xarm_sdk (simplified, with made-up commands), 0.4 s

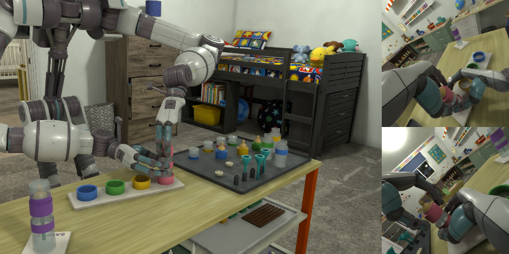R 642 22 76, 64 73 -25, 75 -66 0, 42, tips 21 26 153, 30 88 155, 6 89 154. L 642 26 133, -2 0 -100, -64 77 1, 55, tips 21 -20 153, 30 -95 155, 5 -96 154. Base. Camera 1442 -705 509, -66 70 -27, 72 69 4
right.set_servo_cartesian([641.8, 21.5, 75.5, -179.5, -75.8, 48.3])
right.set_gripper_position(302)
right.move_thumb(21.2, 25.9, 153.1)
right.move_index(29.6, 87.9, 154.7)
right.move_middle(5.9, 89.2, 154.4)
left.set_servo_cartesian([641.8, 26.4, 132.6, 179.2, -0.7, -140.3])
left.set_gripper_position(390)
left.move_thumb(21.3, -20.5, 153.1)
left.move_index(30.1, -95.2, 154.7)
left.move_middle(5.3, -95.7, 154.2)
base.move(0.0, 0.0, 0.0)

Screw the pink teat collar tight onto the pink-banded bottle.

right.set_servo_cartesian([641.9, 21.1, 75.2, -179.5, -75.9, 48.4])
right.set_gripper_position(195)
right.move_thumb(25.2, 61.9, 142.1)
right.move_index(29.2, 63.1, 147.7)
right.move_middle(5.8, 76.8, 150.2)
left.set_servo_cartesian([645.2, 22.8, 132.8, 179.6, 0.1, -101.2])
left.set_gripper_position(388)
left.move_thumb(21.3, -20.6, 153.1)
left.move_index(30.1, -95.2, 155.2)
left.move_middle(5.3, -96.0, 154.5)
